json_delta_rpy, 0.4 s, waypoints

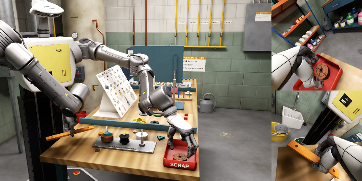R 425 -80 853, 0 0 -100, -98 20 0, 23, tips 15 31 134, 26 69 135, 7 70 135, -11 47 60. L 864 167 836, 1 0 -100, -99 -10 -1, 67, tips 12 -9 134, 26 -93 135, 7 -93 136, -11 -43 71. Base. Camera 1366 -557 1324, -70 67 -26, 69 72 -1

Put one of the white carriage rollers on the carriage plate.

{"right": {"position": {"x": -0.1, "y": 0.4, "z": 0.6}, "grip": 0.08, "thumb": {"thumb_x": 0.0, "thumb_y": 20.0, "thumb_z": -6.0}, "index": {"index_x": -1.1, "index_y": -10.4, "index_z": -3.3}, "middle": {"middle_x": -0.5, "middle_y": -9.6, "middle_z": -4.1}, "ring": {"ring_x": 0.0, "ring_y": -0.7, "ring_z": 0.3}}, "left": {"position": {"x": -74.4, "y": 138.5, "z": 30.2}, "rotation": {"roll": -0.3, "pitch": 0.3, "yaw": 9.5}, "thumb": {"thumb_x": -0.1, "thumb_y": -0.3, "thumb_z": 0.0}, "index": {"index_x": 0.0, "index_y": -0.2, "index_z": 0.0}, "middle": {"middle_x": 0.0, "middle_y": -0.2, "middle_z": 0.0}, "ring": {"ring_x": 0.0, "ring_y": 0.0, "ring_z": 0.1}}}
